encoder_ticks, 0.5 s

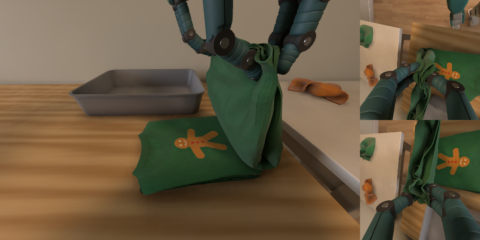R joints 114 58 -98 99 112 -104 -15, 410 -239 217, -29 -39 -87, 19 87 -45, 0, tips 0 -11 147, 12 6 147, -12 6 147. L joints 142 23 -107 107 -38 28 153, 270 -190 215, -14 -43 -89, 27 85 -45, 3, tips 0 11 146, 12 -8 148, -12 -10 147. Torso joints 469. Base. Head -29 34. Camera 185 -42 238, 73 -39 -56, -48 -88 0
3346,2709,938,3175,3319,869,1875,0,0,-11,147,12,6,147,-12,6,147,3659,2305,834,3262,1615,2367,3787,3,0,11,146,12,-8,148,-12,-10,147,469,0,0,2048,1724,2439

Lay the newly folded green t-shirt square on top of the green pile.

3364,2610,884,3104,3339,881,1885,0,0,4,140,12,-3,143,-12,-4,143,3606,2369,808,3321,1586,2317,3741,0,0,-2,140,12,4,142,-12,1,143,469,0,0,2048,1724,2438
